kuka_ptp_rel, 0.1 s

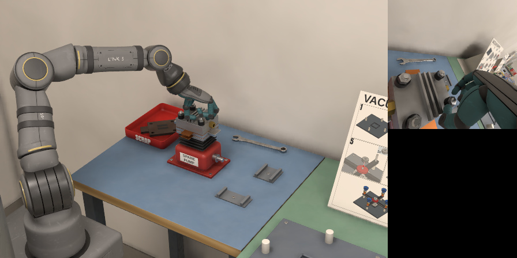R joints -58 42 -82 98 19 48 40, 523 -90 978, 0 0 -100, 50 -86 0, 13, tips 14 21 91, 15 57 91, 5 36 62. Torso joints 489. Camera -676 -940 1847, 69 50 -52, 57 -82 -4

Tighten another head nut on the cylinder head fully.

PTP_REL {A1 0.55, A2 -4.55, A3 1.78, A4 1.86, A5 -0.91, A6 -3.54, A7 -6.47}
GRIP(13.1)
